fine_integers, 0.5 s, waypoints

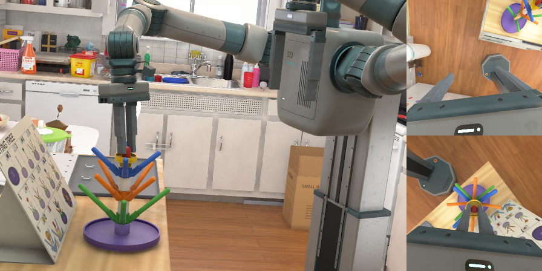R 640 27 1126, -6 14 -99, 93 36 -1, 20. L 403 381 1342, 0 0 -100, 0 -100 0, 128. Camera 1136 1488 1519, -43 -88 -22, -90 42 9
63960,2671,112647,-17001,-24848,-1191,2037,40261,38063,134238,31414,23,-37,12800

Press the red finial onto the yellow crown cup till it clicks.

63826,2689,113855,-16984,-24841,-1144,0,40235,38061,134301,31423,21,-10,12800
